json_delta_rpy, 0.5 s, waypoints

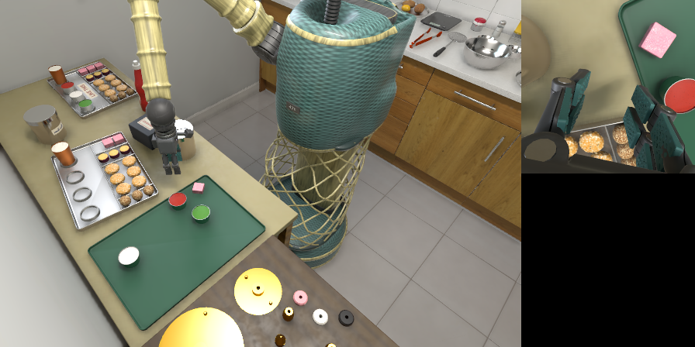R 590 -218 95, 0 0 -100, 68 73 0, 54. Base. Camera 978 536 938, -50 -44 -74, -68 73 2

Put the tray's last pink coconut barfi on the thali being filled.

{"arm": {"position": {"x": -20.9, "y": 88.4, "z": -19.3}, "rotation": {"roll": 0.4, "pitch": -0.1, "yaw": -9.1}}, "base": {"forward": -0.1, "left": 0.0, "turn_left": 0.0}}
